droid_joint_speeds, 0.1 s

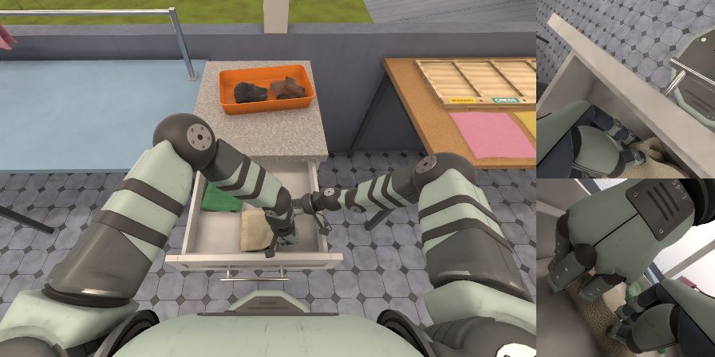R joints 84 23 26 87 -34 -19 -105, 417 -31 766, 2 40 -92, 1 92 40, 2, tips 14 30 105, 19 46 107, 3 45 108, -10 39 103. L joints 99 -13 42 99 31 2 -71, 335 -32 767, 2 47 -88, 0 88 47, 2, tips 12 -27 105, 18 -41 105, 6 -42 104, -10 -37 102. Torso joints 754. Base. Head 0 57. Camera 124 -2 1474, 54 0 -84, 0 -100 0

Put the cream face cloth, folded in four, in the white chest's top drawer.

[0.02, 0.03, -0.03, 0.00, 0.00, -0.03, -0.01, 1.00, 0.000, 0.000, 0.000, 0.000, 0.000, 0.000, 0.000, 0.000, 0.000, 0.000, 0.000, 0.000, -0.05, 0.00, 0.08, -0.04, 0.10, 0.01, -0.03, 1.00, 0.000, 0.000, 0.000, 0.000, 0.000, 0.000, 0.000, 0.000, 0.000, 0.000, 0.000, 0.000, -0.009, 0.000, 0.000, 0.00, 0.00, 0.00]
